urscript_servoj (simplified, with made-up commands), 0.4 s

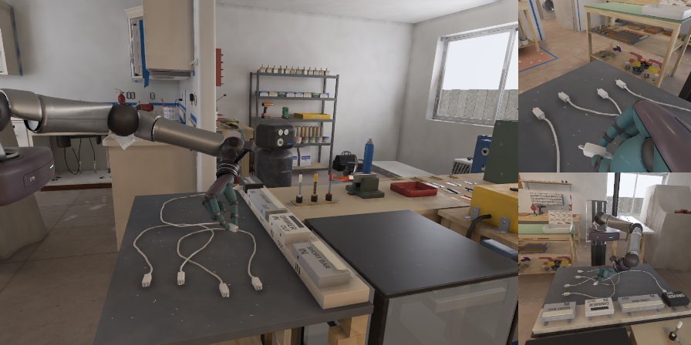R joints -43 96 -79 66 -138 -83 -30, 589 -68 66, 26 -51 -82, -89 -45 0, 2, tips 15 34 124, 16 57 125, 7 45 63, -10 43 56, -22 42 51. Torso joints 786. Base. Camera 449 -810 394, 27 93 -25, 96 -27 3
servoj([-0.7465, 1.6802, -1.3858, 1.1508, -2.4024, -1.4530, -0.5277])
rq_move(250)
set_thumb([0.015, 0.034, 0.124])
set_index([0.016, 0.057, 0.125])
set_middle([0.007, 0.045, 0.063])
set_ring([-0.010, 0.043, 0.056])
set_little([-0.022, 0.042, 0.051])
set_torso([0.786])
set_base([0.000, 0.000, 0.0000])

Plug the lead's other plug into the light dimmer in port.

servoj([-0.9122, 1.6651, -1.3450, 1.3966, -2.3760, -0.9385, -0.9426])
rq_move(255)
set_thumb([0.017, 0.052, 0.118])
set_index([0.019, 0.040, 0.119])
set_base([0.000, 0.000, 0.0001])
